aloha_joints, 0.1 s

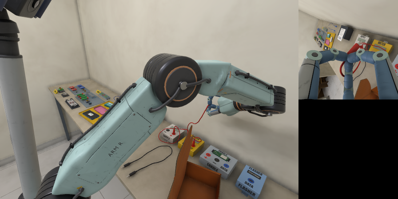R joints 25 30 74 64 85 64, 585 -34 313, 28 82 -50, -11 -49 -87, 1, tips 0 -10 132, 5 3 130, -8 6 133. Torso joints 243. Base. Camera -26 -288 629, 61 67 -43, 74 -67 1
[0.439, 0.524, 1.288, 1.116, 1.487, 1.111, 0.01, 0.000, -0.010, 0.132, 0.005, 0.003, 0.130, -0.008, 0.006, 0.133, 0.243, 0.000, 0.000, 0.000]

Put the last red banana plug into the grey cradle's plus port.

[0.467, 0.535, 1.288, 1.111, 1.460, 1.198, 0.00, 0.000, -0.006, 0.130, 0.004, 0.003, 0.129, -0.003, 0.002, 0.129, 0.243, 0.000, 0.000, 0.000]
